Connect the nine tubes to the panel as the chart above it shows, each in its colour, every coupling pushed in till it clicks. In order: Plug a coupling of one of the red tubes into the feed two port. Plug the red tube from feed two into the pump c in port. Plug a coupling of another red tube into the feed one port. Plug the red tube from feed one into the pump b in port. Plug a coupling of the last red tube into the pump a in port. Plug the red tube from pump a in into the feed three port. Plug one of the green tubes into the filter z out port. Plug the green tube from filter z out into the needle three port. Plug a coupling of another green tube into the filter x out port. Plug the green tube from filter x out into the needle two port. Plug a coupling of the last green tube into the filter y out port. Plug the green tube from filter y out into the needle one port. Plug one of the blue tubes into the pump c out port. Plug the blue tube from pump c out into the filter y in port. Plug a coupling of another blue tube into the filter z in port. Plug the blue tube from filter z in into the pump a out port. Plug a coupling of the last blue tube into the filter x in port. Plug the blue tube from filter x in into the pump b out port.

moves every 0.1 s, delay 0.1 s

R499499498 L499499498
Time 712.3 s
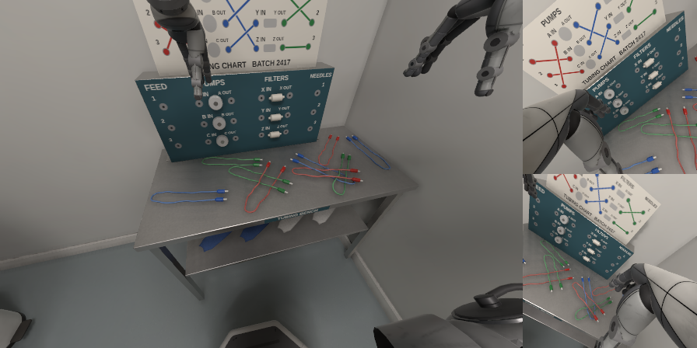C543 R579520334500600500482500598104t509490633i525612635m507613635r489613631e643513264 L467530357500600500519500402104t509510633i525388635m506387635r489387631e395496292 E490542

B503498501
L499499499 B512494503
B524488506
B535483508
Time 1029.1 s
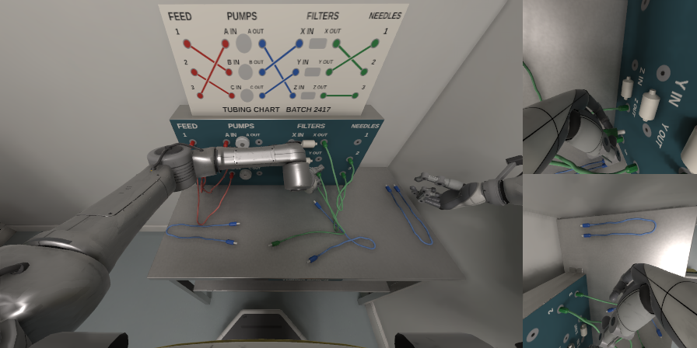C547 R625609343426520564526597499016t516528622i518574624m507547580r489543571e647594227 L559625372576510565514401500001t518462622i519437624m507452568r489453560e444578329 E500546

L509500521500502500500t503475489
L504498513t503475489
Lt503475489
Lt502480492i504520489
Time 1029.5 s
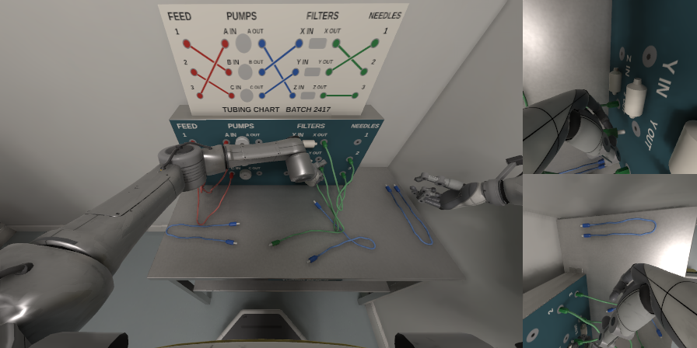C547 R625609343426520564526597499016t516528622i518574624m507547580r489543571e647594227 L564627382578511562514401500001t518462622i519437624m507452568r489453560e450577329 E500546

L499498499t501486495i502515493m500499499r500499499
Lt501489496i502512494
Lt501489496
Lt501488496
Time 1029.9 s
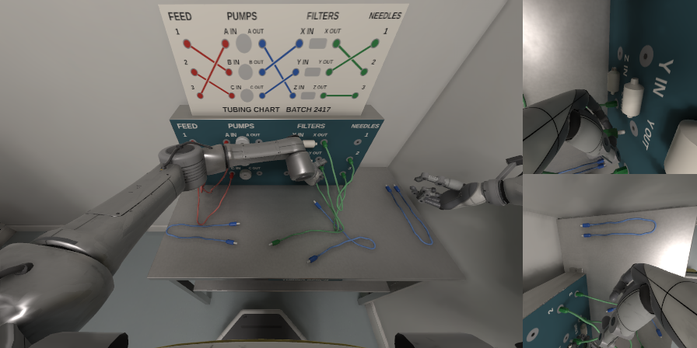C547 R625609343425520564526597499016t516528622i518574624m507547580r489543571e647594227 L564627382578511562514401500003t518463622i519437624m507451567r489453559e450577329 E500546

Lt501488496m500500501r500501501
Lt501488496
Lt501488496
Lt501488496
Lt501488496
Lt501488496
Lt501488495
Lt501488495
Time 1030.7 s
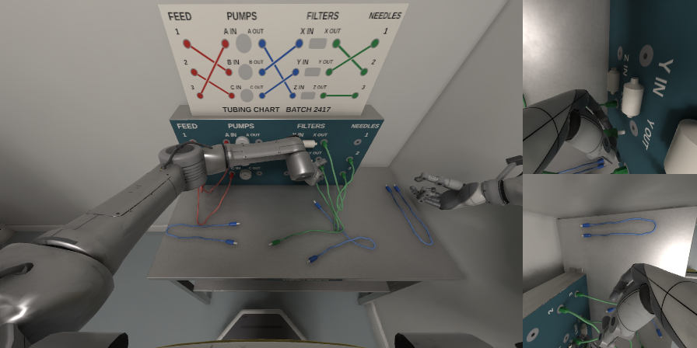C547 R625609343425520564526597499016t516528622i518574624m507547580r489543571e647594227 L564627382578511562514401500003t517463622i519437624m507451568r489454560e450577329 E500546

Lt501488496
Lt501488496
Lt501488496
Lt501488496
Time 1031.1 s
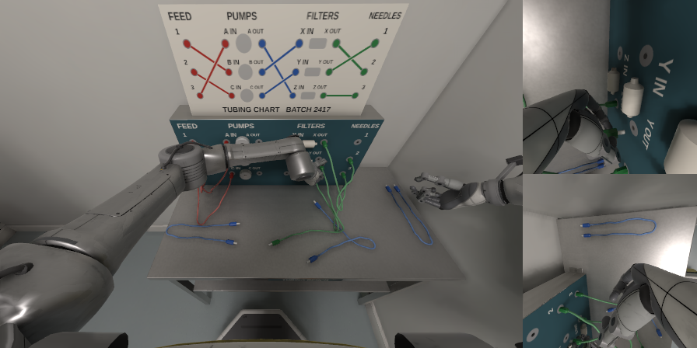C547 R625609343425520564526597499016t516528622i518574624m507547580r489543571e647594227 L564627382578511562514401500003t517463622i519437624m507451568r489454560e450577329 E500546

L499499501498500500500t501488496
L499498504494500500500t501488496
L500498507492500500500t500488496
L500498509491500499500t500488496
